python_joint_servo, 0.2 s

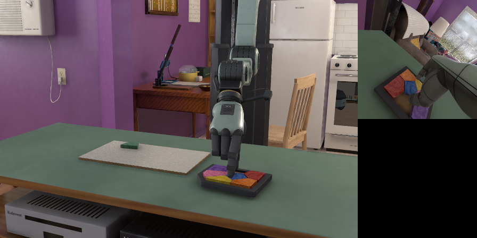R joints 13 18 77 1 -52 1, 720 -127 48, 11 0 -99, 97 -24 11, 33, tips 19 20 149, 19 90 150, 8 54 76, -14 51 68. Torso joints 748. Base. Camera 1691 -251 389, -98 -1 -22, -1 100 0
arm.servo_j([0.234, 0.316, 1.349, 0.021, -0.913, 0.011])
arm.gripper.move(0.033)
arm.move_thumb(0.019, 0.020, 0.149)
arm.move_index(0.019, 0.090, 0.150)
arm.move_middle(0.008, 0.054, 0.076)
arm.move_ring(-0.014, 0.051, 0.068)
torso.move(0.748)
base.move(0.000, 0.000, 0.000)

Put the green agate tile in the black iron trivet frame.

arm.servo_j([0.225, 0.301, 1.421, -0.060, -0.980, 0.127])
arm.gripper.move(0.037)
arm.move_thumb(0.019, 0.018, 0.149)
arm.move_index(0.019, 0.095, 0.150)
arm.move_middle(0.008, 0.052, 0.085)
arm.move_ring(-0.014, 0.048, 0.076)
